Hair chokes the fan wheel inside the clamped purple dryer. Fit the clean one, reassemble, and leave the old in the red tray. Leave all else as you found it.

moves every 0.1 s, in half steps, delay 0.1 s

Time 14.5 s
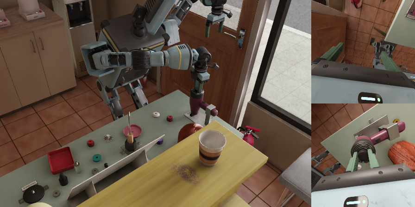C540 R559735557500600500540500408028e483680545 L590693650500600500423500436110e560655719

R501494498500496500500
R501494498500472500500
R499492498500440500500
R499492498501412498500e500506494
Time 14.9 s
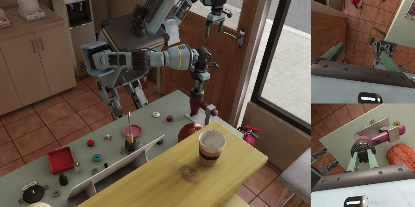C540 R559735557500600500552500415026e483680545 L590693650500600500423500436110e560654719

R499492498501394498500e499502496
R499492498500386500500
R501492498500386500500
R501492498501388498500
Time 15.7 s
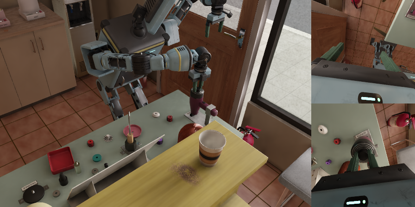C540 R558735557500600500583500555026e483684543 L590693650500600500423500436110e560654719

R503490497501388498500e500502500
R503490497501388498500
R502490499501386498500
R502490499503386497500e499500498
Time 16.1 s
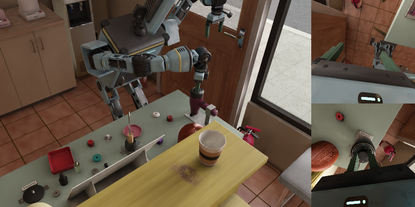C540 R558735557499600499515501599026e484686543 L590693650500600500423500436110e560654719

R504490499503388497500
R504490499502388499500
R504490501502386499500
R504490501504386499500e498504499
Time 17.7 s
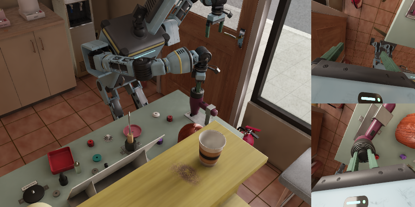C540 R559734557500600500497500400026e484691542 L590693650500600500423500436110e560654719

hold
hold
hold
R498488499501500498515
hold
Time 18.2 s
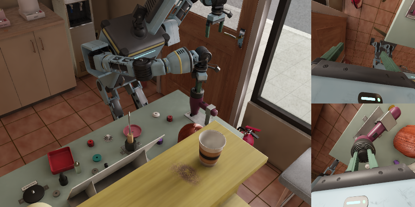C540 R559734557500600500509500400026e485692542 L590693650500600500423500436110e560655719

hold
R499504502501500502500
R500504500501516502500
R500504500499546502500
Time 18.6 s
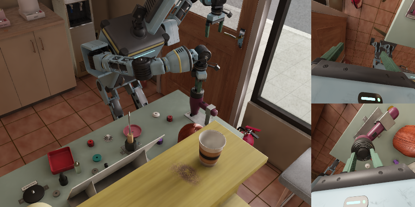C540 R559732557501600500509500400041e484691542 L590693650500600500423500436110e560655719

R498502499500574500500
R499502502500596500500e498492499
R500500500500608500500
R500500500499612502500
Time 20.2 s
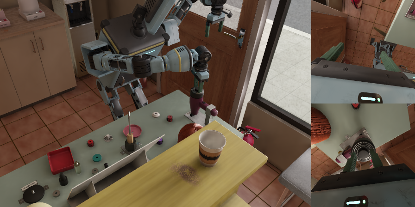C540 R559733557500600500477500597041e484687542 L590693650500600500423500436110e560654719

R500498500500612500500
R500500500499612502500
R501500498499612502500e498488506
R500500500500612500500
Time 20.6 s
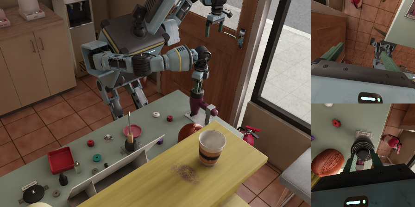C540 R559733557500600500557500582041e483686543 L590693650500600500423500436110e560654719

R500500500500612500500
R500502500500612500500e499488504
R502500501500612500500
R500500500500612500500
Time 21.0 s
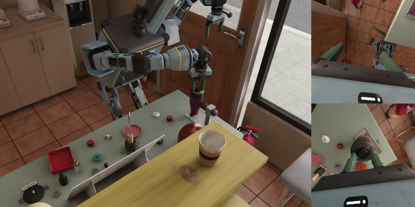C540 R559734557500600500599500513041e483683544 L590693650500600500423500436110e560654719

R500500500500610500500
R500500500500612500500e499488504
R500500500500604500500
R500500500500588500500
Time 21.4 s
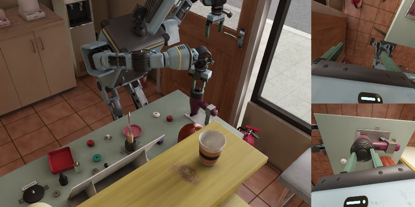C540 R559734557500600500576500435041e483681544 L590693650500600500423500436110e560654719

R500500500500560500500e499490504
R500500500500528500500
hold
hold
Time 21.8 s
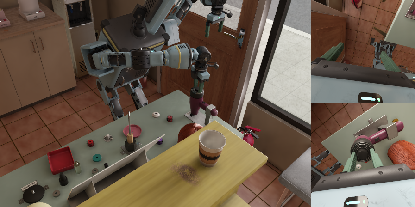C540 R559734557500600500539500408041e483679545 L590693650500600500423500436110e560654719

R500500500500500500460
hold
hold
hold
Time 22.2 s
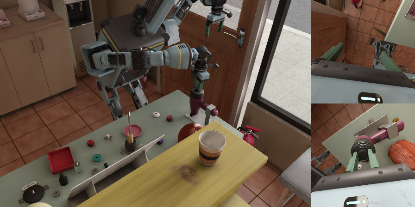C540 R559734557500600500539500408028e483679545 L590693650500600500423500436110e560654719

hold
hold
R501500498500468500500
R501500498500436500500
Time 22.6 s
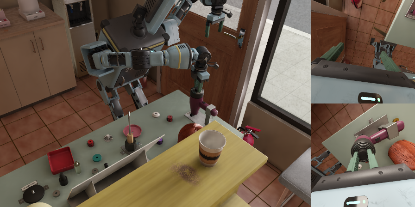C540 R559734557500600500542500409026e483679545 L590693650500600500423500436110e560654719

R501498498498412499500e501506498
R501498498501396498500
R501498498501388498500
R501498498499388498500e503506497
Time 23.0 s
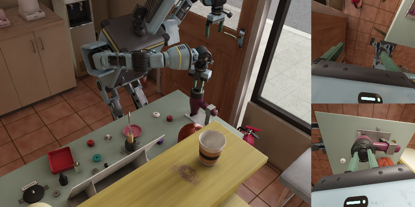C540 R559734557500600501590500456026e483682544 L590693650500600500423500436110e560655719

R501498498499388498500
R501498498501388498500
R502498499501388498500e499506498
R502498499501388498500
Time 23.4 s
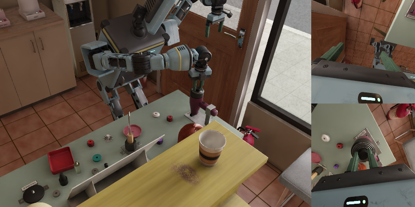C540 R559734557499600500593501537026e483684543 L590693650500600500423500436110e560654719

R502498499501388498500
R502498499501388496500e500508494
R502498499501388496500
R502496499502388499500
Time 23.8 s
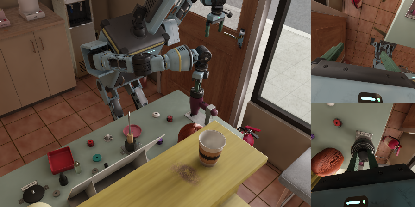C540 R558733557499600499535501594026e484686543 L590693650500600500423500436110e560654719

R502496499502388499500e499506498
R502496499502388499500
R502496499502388499500e497504497
R502496501504388499500
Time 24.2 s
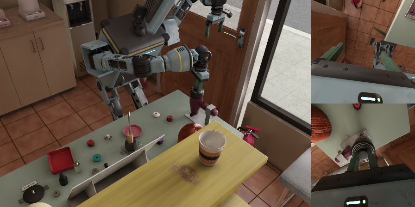C540 R558733557500600499455501589026e484688543 L590693650500600500423500436110e560654719

R502496501504388499500e501506498
R502496501502388499500
R502496501502386501500e499502502
R502496501502388501500
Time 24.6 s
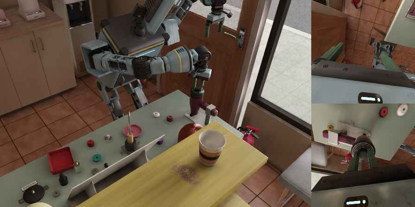C540 R559733557500600500403500526026e484689542 L590693650500600500423500436110e560654719

R502496501502388501500
R500494500502388501500e501500502
R500494500500388500500
R500494500501388498500
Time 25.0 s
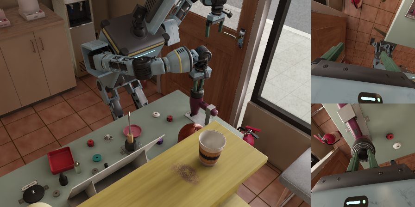C540 R559733557500600500416500446026e484690542 L590693650500600500423500436110e560654719

R500494500501388498500e502498501
R500494500501390498500
R500494500501404498500
R500494500502424499500
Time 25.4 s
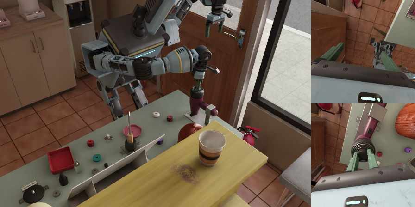C540 R559733557500600499482499402026e485691542 L590693650500600500423500436110e560654719

R500494500502454499500
hold
hold
hold
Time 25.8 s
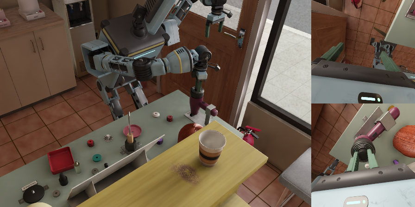C540 R559733557500600500510500400026e485692542 L590693650500600500423500436110e560654719

R498494499502500501515
hold
hold
hold
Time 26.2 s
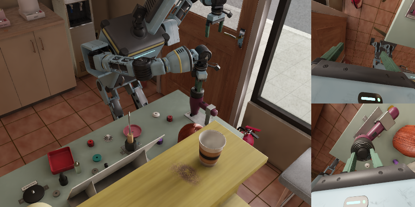C540 R559732557500600500510500400041e485691542 L590693650500600500423500436110e560654719

R502502501500518500500
R502502501500548500500e498490501
R500502500500576500500
R498500499500596500500
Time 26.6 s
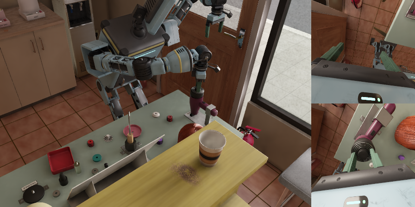C540 R559732557500600500486500401041e485691542 L590693650500600500423500436110e560655719

R500500500500608500500
R500500500499612502500
R500500500499612502500e499492502
R500502500499612502500
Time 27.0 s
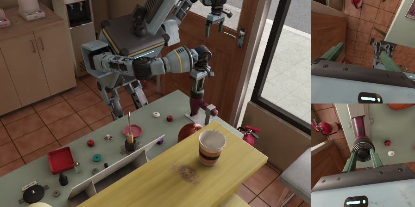C540 R559732557500600501420500440041e484690542 L590693650500600500423500436110e560655719

R500502500498612501500
R500504500499612502500e498494501
R500500500500612500500
R500498500500612500500
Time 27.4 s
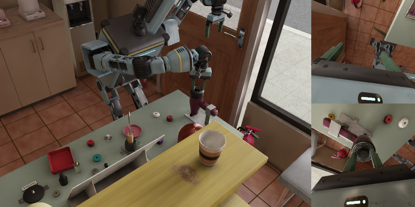C540 R559733557500600500402500520041e484689542 L590693650500600500423500436110e560654719

R500500500500612500500
R500500500499612502500e499488504
R500500500499612502500
R500500500500612500500
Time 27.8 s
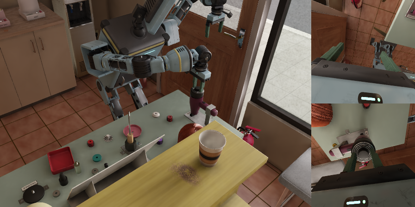C540 R559733557500600500449500586041e484688542 L590693650500600500423500436110e560654719

R500502500500612500500
R500500500499612502500e499490504
R500500500499612502500
R500500500500612500500
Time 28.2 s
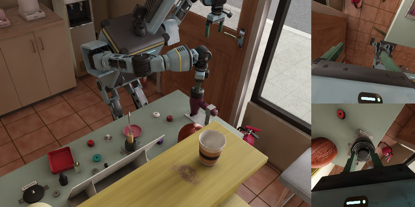C540 R559733557500600500529500596041e484686543 L590693650500600500423500436110e560654719

R500502500500604500500e498490501
R500500500500590500500
R500500500500562500500
R500500500500528500500
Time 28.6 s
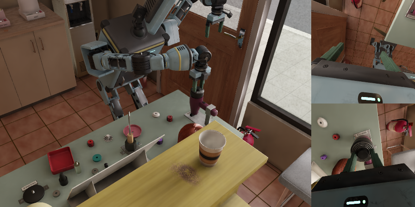C540 R559733557500600500585500553041e483684543 L590693650500600500423500436110e560654719

hold
hold
R500500500500500500460
hold
hold
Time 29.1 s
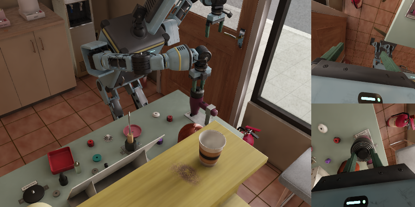C540 R559733557500600500588500547040e483684543 L590693650500600500423500436110e560654719

hold
hold
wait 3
R500500500500468500500
R500500500500436500500
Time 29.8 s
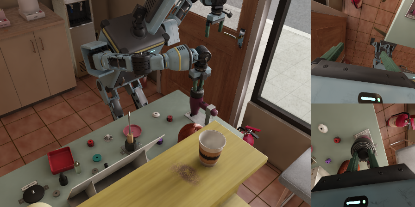C540 R559733557500600500588500547028e483684543 L590693650500600500423500436110e560654719

R500500500500410500500e502502501
R500498500500396500500
R500498500500390500500
R500498500500388500500
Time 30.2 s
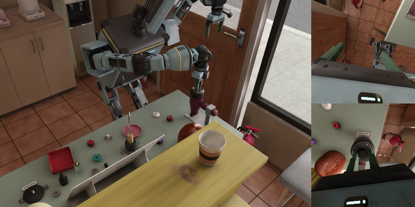C540 R559733557500600500545500589028e483685543 L590693650500600500423500436110e560654719

R500500500501388498500e502502499
R500500500500388500500
R500498500500388500500
R500498500500388500500
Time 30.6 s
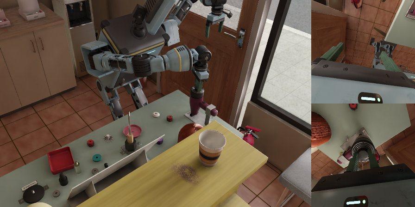C540 R559733557500600500464500593028e484687543 L590693650500600500423500436110e560655719

R500498500501388498500e502500499
R500498500501388498500
R500498500500388500500
R500502500500388500500
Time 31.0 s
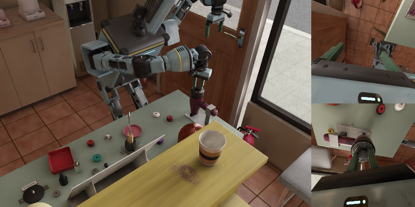C540 R559732557501600500407500536028e484688542 L590693650500600500423500436110e560654719

R500500500500388500500e500504500
R500498500500388500500
R500498500501388498500e499500498
R500498500502388499500
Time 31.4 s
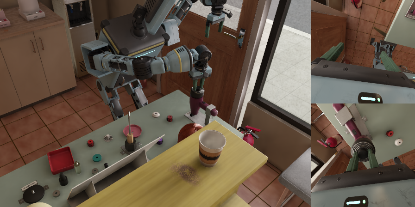C540 R559732557500600500411500455028e484690542 L590693650500600500423500436110e560655719

R501498498500388500500
R500500500500392500500e501500502
R500498500500404500500
R498498499500422500500
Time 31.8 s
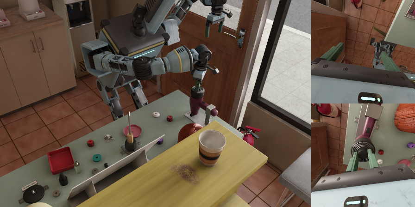C540 R559732557500600500472500404028e485690542 L590693650500600500423500436110e560654719

R500496500501454498500
hold
hold
hold
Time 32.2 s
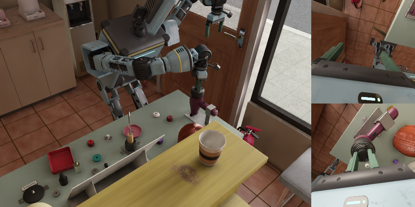C540 R559731557501600500509500400028e484691542 L590693650500600500423500436110e560655719

R499492502
R499482502
R500472500
R496466505
